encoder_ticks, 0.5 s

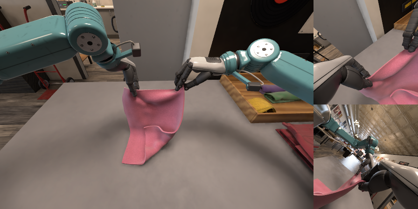R joints 90 49 -69 97 136 -50 -53, 517 -75 1055, 4 57 -82, 7 81 58, 0, tips 17 40 126, 22 51 126, 7 48 125. L joints 109 34 -79 107 76 -83 75, 529 76 1028, -15 -20 -97, -99 4 14, 0, tips 14 -38 126, 21 -52 126, 3 -48 126. Torso joints 226. Base. Head 0 43. Camera 186 0 1285, 73 0 -68, 0 -100 0
3076,2601,1267,3152,3597,1480,1440,0,17,40,126,22,51,126,7,48,125,3291,2437,1144,3261,2915,1100,2902,0,14,-38,126,21,-52,126,3,-48,126,226,0,0,2048,2048,2536

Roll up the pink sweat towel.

3065,2660,1335,3218,3670,1428,1435,0,19,76,107,19,27,113,5,37,118,3393,2393,1174,3300,3010,982,2969,0,19,-74,108,19,-29,114,6,-35,119,227,0,0,2048,2048,2536
